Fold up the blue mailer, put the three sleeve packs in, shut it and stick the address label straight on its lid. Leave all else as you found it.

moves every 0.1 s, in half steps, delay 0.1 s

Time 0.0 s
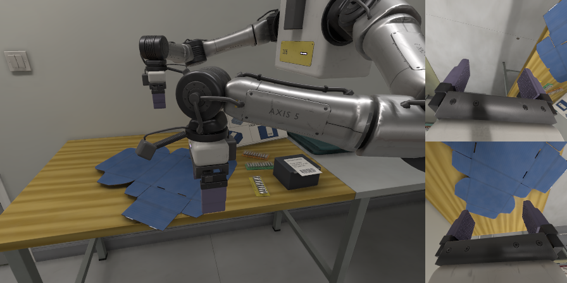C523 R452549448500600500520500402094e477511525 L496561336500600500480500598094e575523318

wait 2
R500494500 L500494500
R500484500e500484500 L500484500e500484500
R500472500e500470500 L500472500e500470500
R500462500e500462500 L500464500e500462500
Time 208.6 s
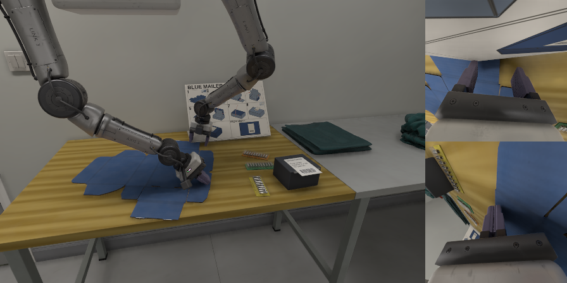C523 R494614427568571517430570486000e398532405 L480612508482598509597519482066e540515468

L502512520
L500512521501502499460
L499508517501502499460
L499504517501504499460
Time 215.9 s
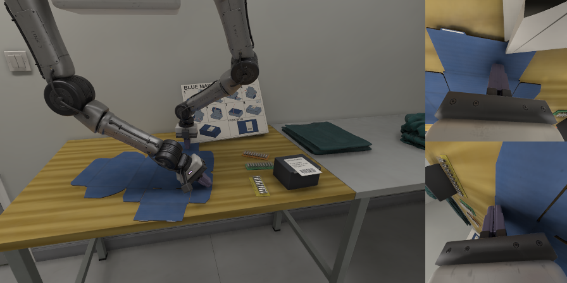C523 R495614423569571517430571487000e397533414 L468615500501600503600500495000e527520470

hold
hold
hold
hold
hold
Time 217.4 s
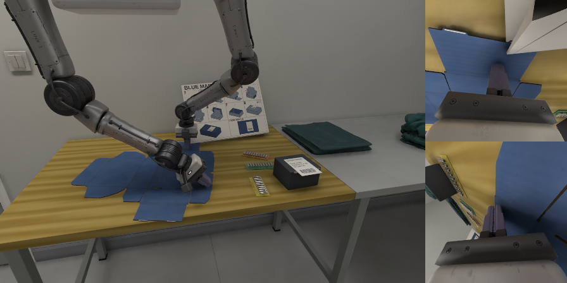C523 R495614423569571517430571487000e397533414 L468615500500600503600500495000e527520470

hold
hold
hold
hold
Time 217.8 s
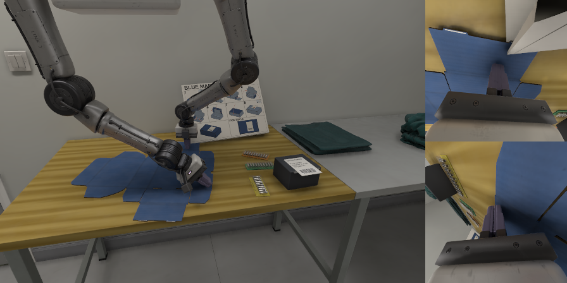C523 R495614423569571517430571487000e397533414 L468615500500600503600500495000e527520470

R490480504
R473460509498498504500
R444470524495496513500
R422492539493494519500
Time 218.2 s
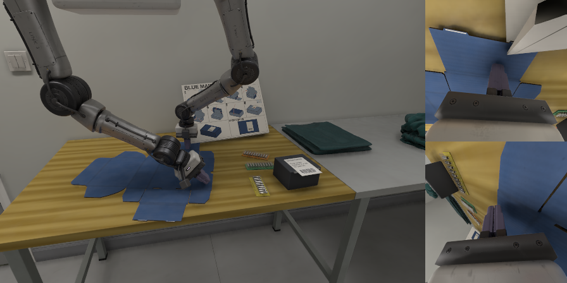C523 R492609424568572517430570486000e391533417 L468615500500600503600500495000e527520470

R411502548492494524500
R411504548490494522500e440486562
R413504549490494522500
R413504549492494524500
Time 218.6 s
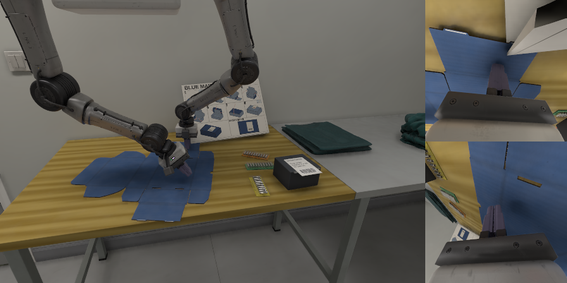C523 R474609433555582515420557479000e377532429 L468615500500600503600500495000e527520470

R414502548492494524500
R411502548492494524500
R411502548492492524500
R413502547492492524500e457476542
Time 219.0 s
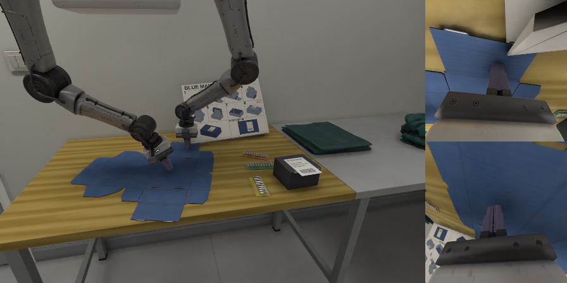C523 R455609444538592512413540471000e365528440 L468615500500600503600500495000e527520470

R414502548492494521500
R413502549490494522500
R411502548492494524500
R413502549492494524500
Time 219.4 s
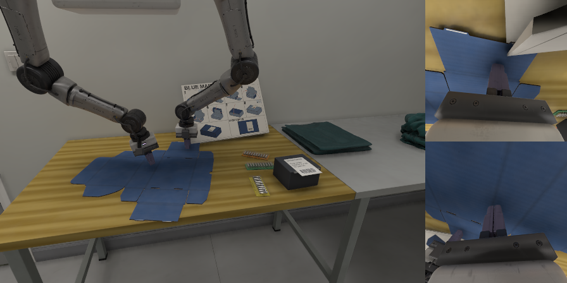C523 R435609454521597507409522465000e355522448 L468615500500600503600500495000e527520470

R411502548492492524500
R417504545493494522500
R439518531494496517500
R465534518495496510500
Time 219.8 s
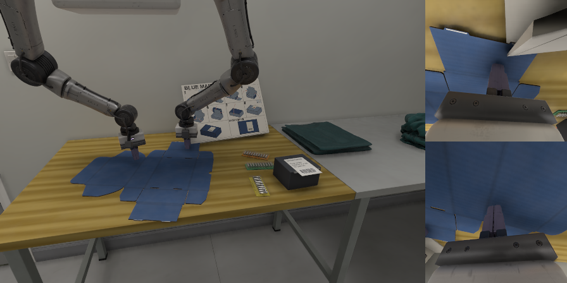C523 R416610465504600502409504459000e348516454 L468615500500600503600500495000e527520470

R487536506 L500510500
R499526499 L502516496
R504514483 L504516483
R509510468 L509516468
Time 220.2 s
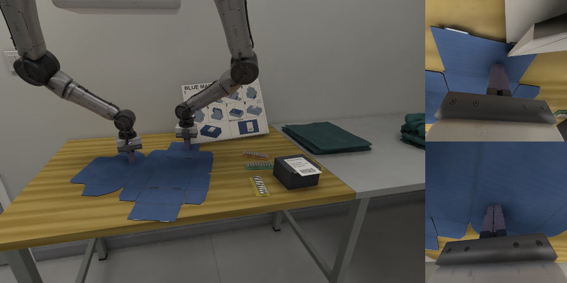C523 R412616467500600500409500458000e350517454 L468615500500600503600500495000e527520470

R514510453 L514516453
R516510443 L517516441
R516510443 L517514439494500500500
R514510444 L516514440
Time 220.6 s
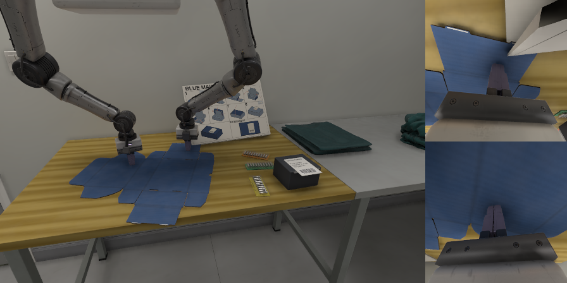C523 R413616462500600500409500458000e350519451 L470615496500600505600500495000e530520467

R516510443 L516514440
R516510443 L516514440
R515510446e511512485 L517514441
R514510450 L516514443
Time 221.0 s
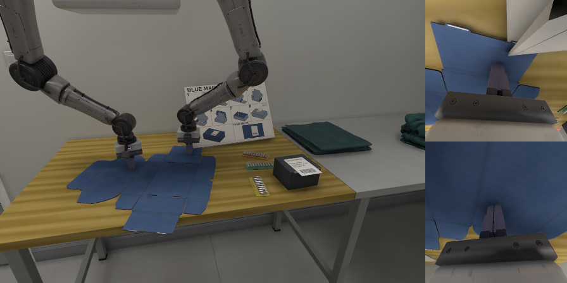C523 R416616454500600500409500458000e351521447 L472615487500600505600500495000e534520463

R514510447 L516514440
R514510444 L514514441
R511510458 L511514455
hold
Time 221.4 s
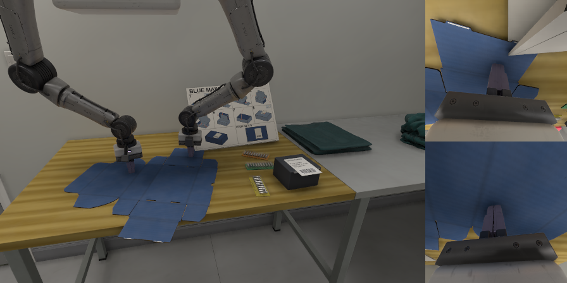C523 R418616447500600500409500458000e351522445 L474615480500600505600500495000e537520459

hold
hold
hold
hold
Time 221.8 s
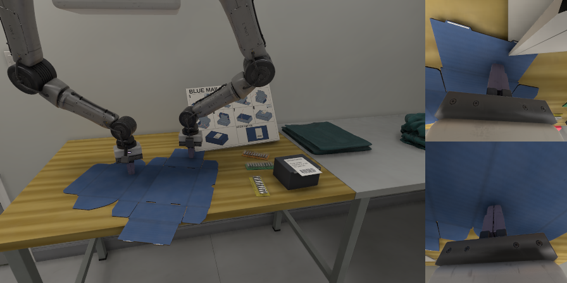C523 R418616445500600500409500458000e352523444 L475615478500600505600500495000e538520458

hold
hold
R502510487
L504514483
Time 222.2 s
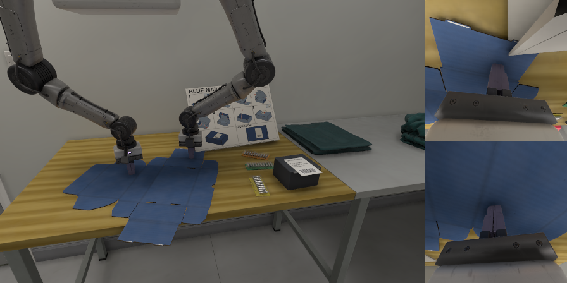C523 R418616445500600500409500458000e352523444 L475615478500600505600500495000e538520458

hold
hold
hold
hold
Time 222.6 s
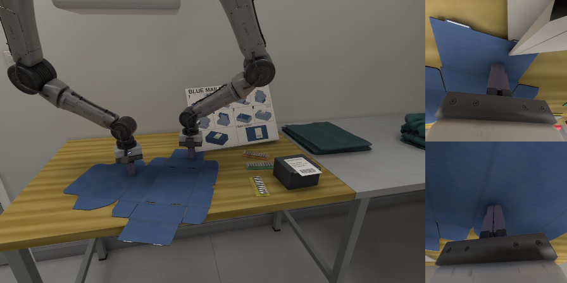C523 R419616445500600500409500458000e352523444 L475615478500600505600500495000e538520458

R500494494 L502502493
R501480504 L500490500
R507480531500502500500 L498484513499494501500
R514490555 L499486525501488501500
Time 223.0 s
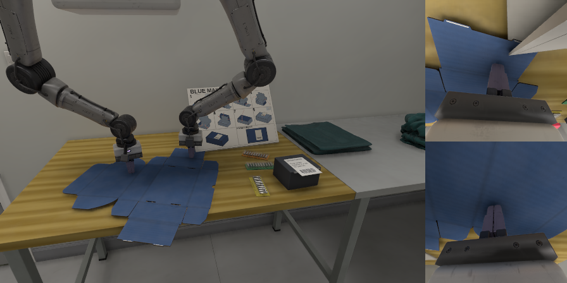C523 R419613445500600499409499458000e351522445 L475614477500600503600500496000e539520459

R520498560500504500500 L500494530506480500500
R520502560500504500500 L500502527506476500500
R518504562500504500500 L497504527507474502500
R520504563500504500500 L499504528507474502500
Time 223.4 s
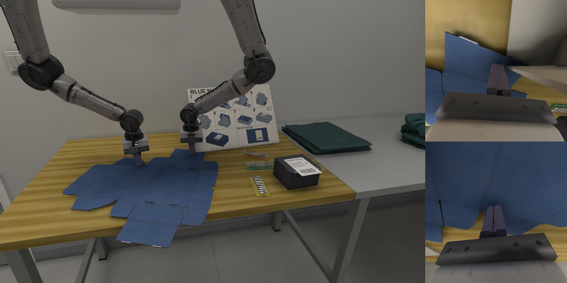C523 R423613458500600500408499461000e355521451 L475613484498600507599501511000e539518463

R520502560 L499502517506484500500
R517502552500502500500 L500502506
R510502532
R504502510501502499500
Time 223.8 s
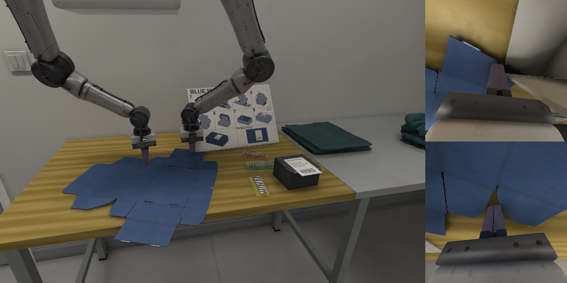C523 R427613471500600500407499463000e361519458 L474613487497599510598501521000e538517465

hold
hold
hold
hold
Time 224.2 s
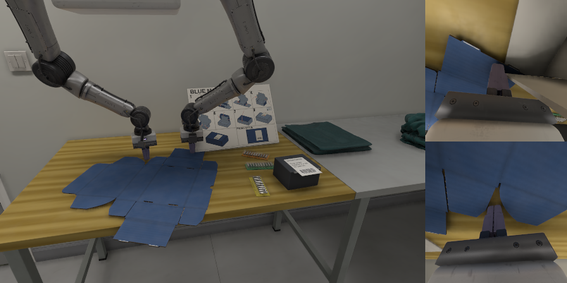C523 R427613471500600500407500463000e362519458 L474613487497599510598501521000e538517465

hold
R499502499
R497510497 L502502496
R496520496 L505504490
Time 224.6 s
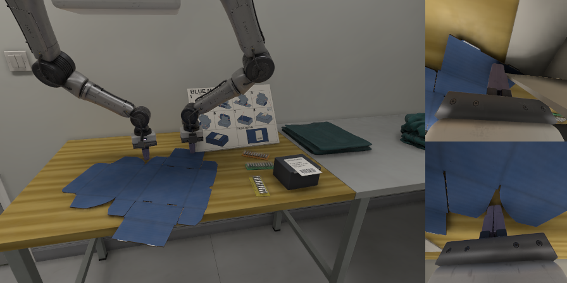C523 R426614471500600500407500463000e362519458 L474613487497599510598501521000e538517465

R499520496 L505506487
R500516497 L506504489
L510502496
L513502502
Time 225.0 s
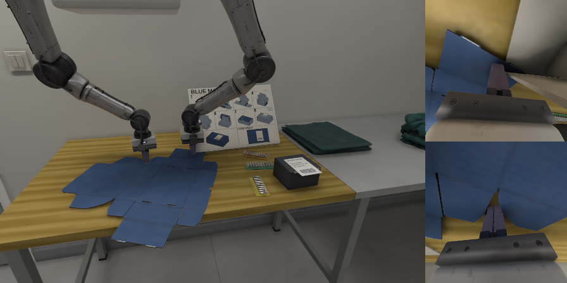C523 R426616471500600500407500463000e363520457 L475614484497599510598501521000e539517464

L517502506
L521500508
L526500508
L531502510
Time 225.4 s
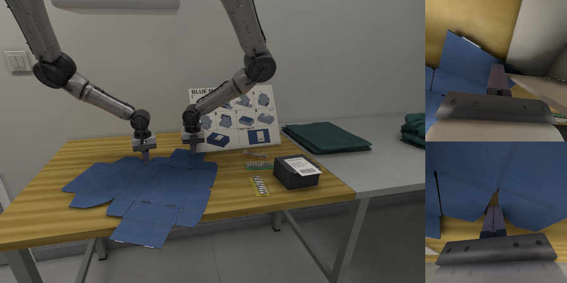C523 R426616471500600500407500463000e364520457 L476614484496599510598502522000e540517464

R497510500
hold
L522502510
hold
